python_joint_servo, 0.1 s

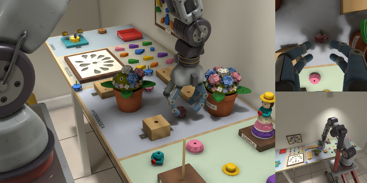R joints -16 43 112 14 23 10, 757 168 53, 1 10 -100, 99 -11 0, 43, tips 18 -30 147, 18 29 147, -18 30 147, -18 -30 147. Torso joints 449. Base. Camera 304 -577 585, 33 81 -48, 92 -39 -4
arm.servo_j([-0.284, 0.758, 1.958, 0.238, 0.403, 0.172])
arm.gripper.move(0.043)
arm.move_thumb(0.018, -0.030, 0.147)
arm.move_index(0.018, 0.029, 0.147)
arm.move_middle(-0.018, 0.030, 0.147)
arm.move_ring(-0.018, -0.030, 0.147)
torso.move(0.449)
base.move(0.000, 0.000, 0.000)

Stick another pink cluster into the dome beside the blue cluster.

arm.servo_j([-0.298, 0.778, 1.934, 0.191, 0.417, 0.194])
arm.move_thumb(0.018, -0.029, 0.147)
arm.move_middle(-0.018, 0.029, 0.147)
arm.move_ring(-0.018, -0.029, 0.147)
